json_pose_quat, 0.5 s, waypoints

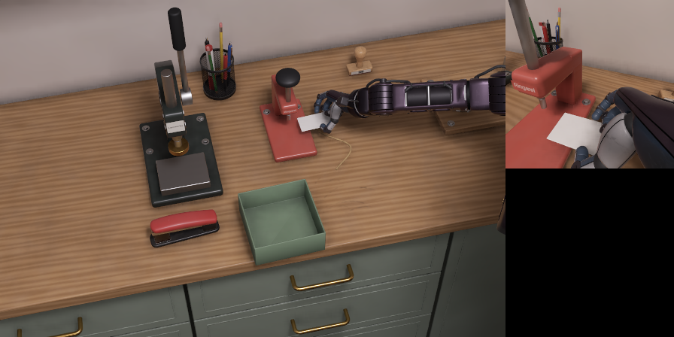R 624 -224 40, 42 44 -80, 72 -69 0, 25, tips 14 13 91, 13 65 92, 5 37 56, -8 35 49, -18 34 45. Camera -42 943 1460, 38 -52 -76, -83 -55 -4
{"arm": {"position": [0.624, -0.224, 0.040], "rotation": [0.126, -0.872, -0.371, -0.292], "gripper": 0.025, "thumb": [0.014, 0.013, 0.091], "index": [0.013, 0.065, 0.092], "middle": [0.005, 0.037, 0.056], "ring": [-0.008, 0.035, 0.049], "little": [-0.018, 0.034, 0.045]}}

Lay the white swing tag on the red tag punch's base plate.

{"arm": {"position": [0.660, -0.183, 0.023], "rotation": [0.127, -0.872, -0.370, -0.293], "gripper": 0.010, "thumb": [0.013, 0.017, 0.090], "index": [0.014, 0.061, 0.091], "ring": [-0.008, 0.035, 0.050], "little": [-0.017, 0.034, 0.045]}}
